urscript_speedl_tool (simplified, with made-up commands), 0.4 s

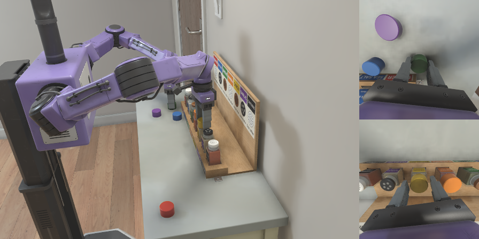R 47 554 1011, 0 100 0, -31 0 95, 53. L -81 637 1346, 0 100 0, 3 0 100, 40. Base. Camera 660, -3 47 88, 100 7 0

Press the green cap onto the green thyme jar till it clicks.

right: speedl(in_tool([0.008, -0.008, -0.085, -0.02, -0.01, -0.04]), a=5)
right: rq_move(110)
left: speedl(in_tool([-0.013, -0.022, -0.090, 0.00, 0.00, 0.00]), a=5)
left: rq_move(255)
set_base([0.000, 0.000, 0.000])
